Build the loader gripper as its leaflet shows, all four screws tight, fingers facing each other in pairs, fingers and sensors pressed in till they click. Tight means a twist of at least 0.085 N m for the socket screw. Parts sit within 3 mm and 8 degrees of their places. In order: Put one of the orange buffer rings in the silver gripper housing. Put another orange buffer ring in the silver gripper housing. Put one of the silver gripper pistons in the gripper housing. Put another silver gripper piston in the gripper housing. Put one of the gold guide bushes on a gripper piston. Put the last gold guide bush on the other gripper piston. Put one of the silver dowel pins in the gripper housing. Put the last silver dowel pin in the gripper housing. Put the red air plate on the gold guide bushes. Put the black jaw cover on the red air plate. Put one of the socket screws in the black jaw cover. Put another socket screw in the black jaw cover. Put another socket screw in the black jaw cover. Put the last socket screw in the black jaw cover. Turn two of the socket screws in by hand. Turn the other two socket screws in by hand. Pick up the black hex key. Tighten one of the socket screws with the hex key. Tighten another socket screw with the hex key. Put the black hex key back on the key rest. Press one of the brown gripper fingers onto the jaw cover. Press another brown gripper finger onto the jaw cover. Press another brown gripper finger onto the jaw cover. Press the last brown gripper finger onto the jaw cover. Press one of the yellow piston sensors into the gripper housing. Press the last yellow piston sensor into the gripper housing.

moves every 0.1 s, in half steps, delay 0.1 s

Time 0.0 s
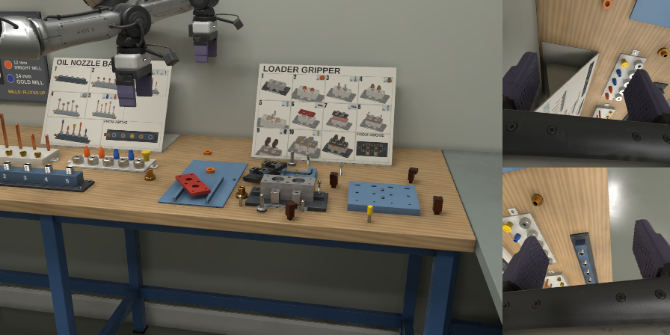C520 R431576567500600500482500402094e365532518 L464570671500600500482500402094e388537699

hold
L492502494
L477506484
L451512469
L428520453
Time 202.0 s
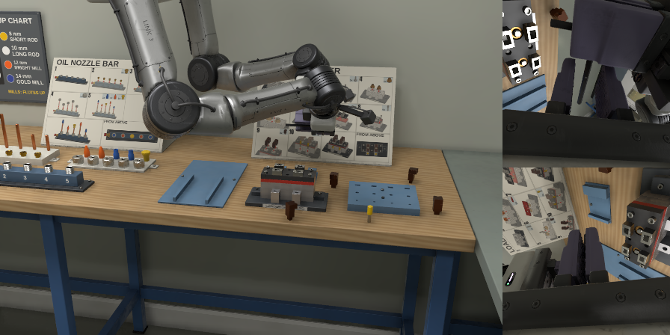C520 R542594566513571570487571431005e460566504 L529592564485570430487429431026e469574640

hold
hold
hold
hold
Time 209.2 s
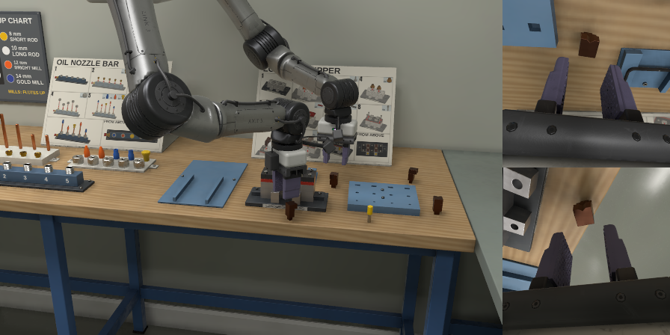C520 R518625540500600500542500409038e457560490 L554624592500600500405500532038e508559657

R508514503
R513528506500498500500
R511540506
R503548502500498500500
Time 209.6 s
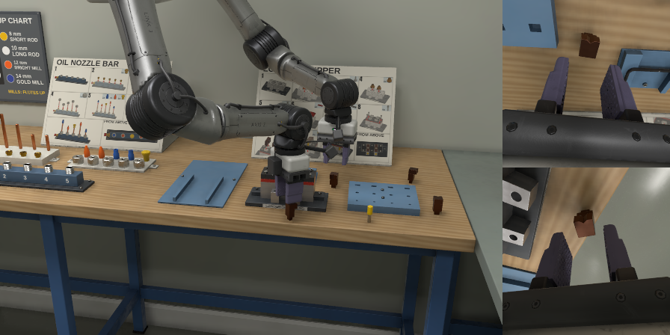C520 R520629541500600500542500409038e458561492 L554624592500600500405500532038e508559657

R499540502
R500524500
R501510498 L500500500
hold
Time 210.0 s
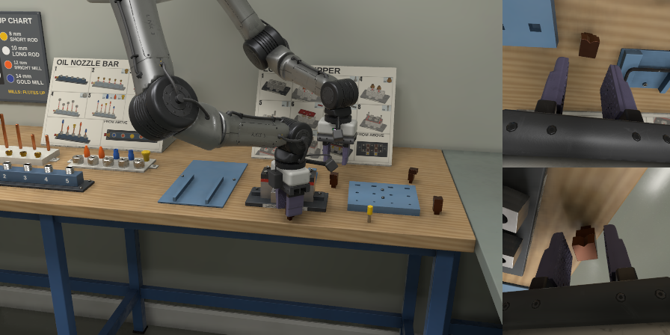C520 R520636541500600500543500410038e458562495 L554624592500600500405500532038e508559657

R500500500
hold
R500500500500500500462
hold
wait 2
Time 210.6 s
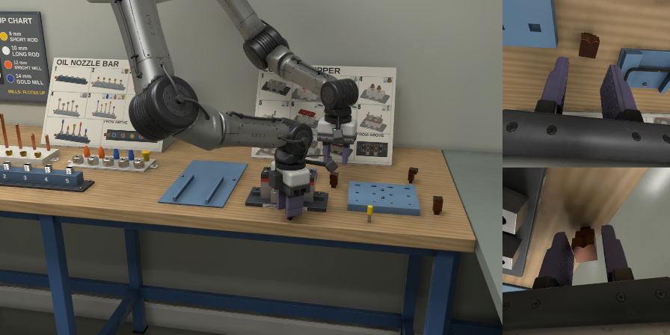C520 R520636541500600500543500410029e458562495 L554624592500600500405500532038e508559657

hold
hold
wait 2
R500486500500498500500
R500470503500494500500
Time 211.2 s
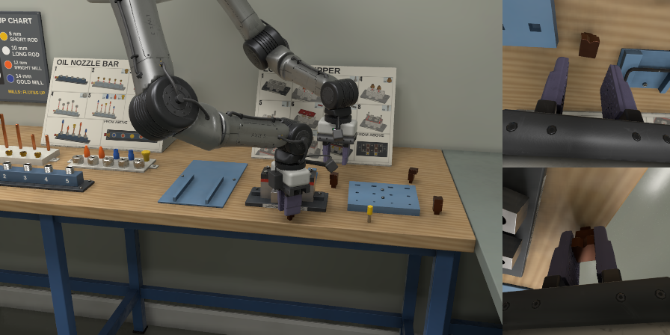C520 R520636541500600500543500410020e458562495 L554624592500600500405500532038e508559657

R499450514500478500500
R493436528500458500500
R489434543500442500500
R486438553500434500500
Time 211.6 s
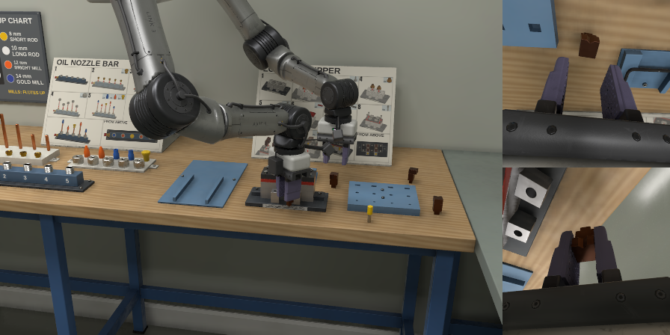C520 R520626544500600500558500418020e460560492 L554624592500600500405500532038e508559657

R486444560502432501500
R484450562502434501500
R484462562500442500500
R484474559500454500500
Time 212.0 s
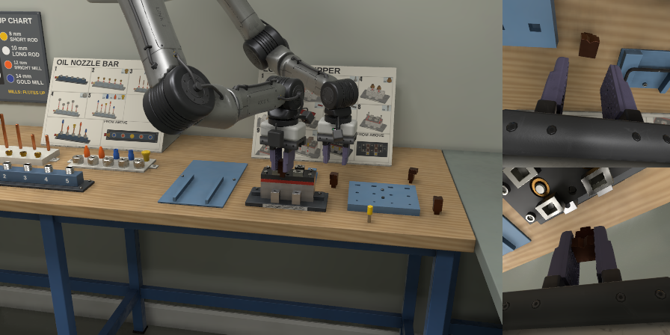C520 R516614556500600500590500457020e467557491 L554625592500600500405500532038e508559657

R490494538500472500500
R498512516500488500500e513498510
R500514503500496500500
R499506502500498500500
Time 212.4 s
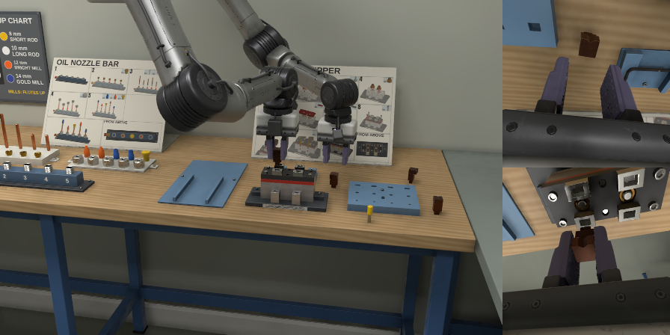C520 R514612565500600500598500480020e472557495 L554624592500600500405500532038e508559657

R499502502
hold
hold
hold
R500502500499500502500
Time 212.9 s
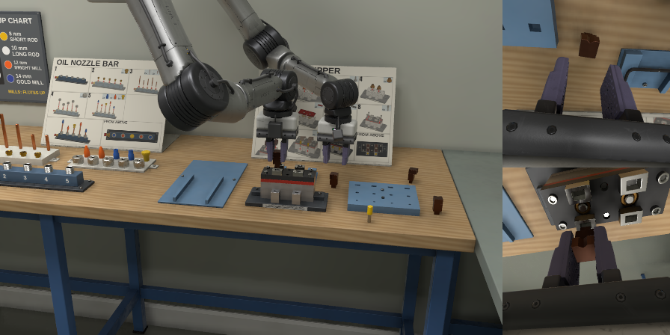C520 R514613565500600500598500481020e472557496 L554624592500600500405500532038e508559657

R500506500
R502508501
R500508500
R500508500
